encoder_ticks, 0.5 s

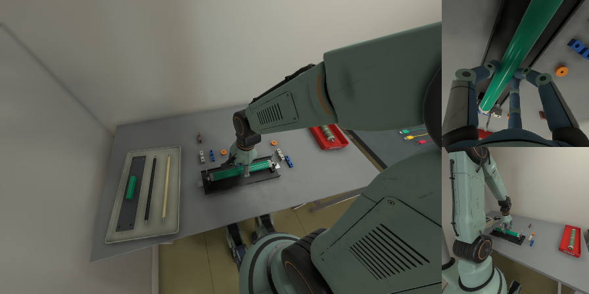R joints -9 -2 134 -3 37 12, 295 52 57, 0 1 -100, 100 -1 0, 19, tips 0 -39 149, 7 2 145, -6 2 145. Torso joints 153. Base. Head -14 56. Camera 51 193 591, 54 -14 -83, -24 -97 0
1940,2027,3570,2020,2468,2185,19,0,-39,149,7,2,145,-6,2,145,153,0,0,2048,1888,2686

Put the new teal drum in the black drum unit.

1943,2039,3573,2020,2453,2182,4,0,-29,147,2,-5,142,-1,-4,141,153,0,0,2048,1888,2685
